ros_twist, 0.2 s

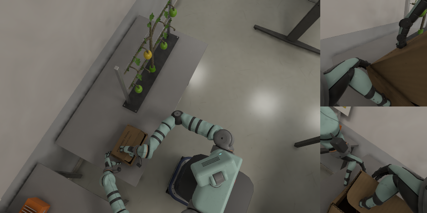R 582 73 143, 16 26 -95, 99 -2 16, 63, tips 13 1 104, 18 75 106, 3 77 105. L 649 126 61, -18 -54 -82, -95 32 0, 81, tips 13 10 103, 17 -89 104, 4 -90 106. Base. Camera 329 134 1576, 13 -29 -95, -89 -45 1

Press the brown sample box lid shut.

right_twist: {linear: {x: 0.001, y: 0.000, z: -0.036}, angular: {x: -0.01, y: -0.12, z: 0.01}}
right_gripper: {position: 0.046}
right_thumb: {thumb_x: 0.002, thumb_y: 0.007, thumb_z: 0.000}
right_index: {index_x: 0.000, index_y: -0.010, index_z: 0.000}
right_middle: {middle_x: 0.000, middle_y: -0.007, middle_z: 0.000}
left_twist: {linear: {x: 0.000, y: 0.000, z: 0.000}, angular: {x: 0.00, y: 0.00, z: 0.00}}
left_gripper: {position: 0.081}
left_thumb: {thumb_x: 0.000, thumb_y: 0.000, thumb_z: 0.000}
left_index: {index_x: 0.000, index_y: 0.000, index_z: 0.000}
left_middle: {middle_x: 0.000, middle_y: 0.000, middle_z: 0.000}
cmd_vel: {linear: {x: 0.000, y: 0.000}, angular: {z: 0.00}}
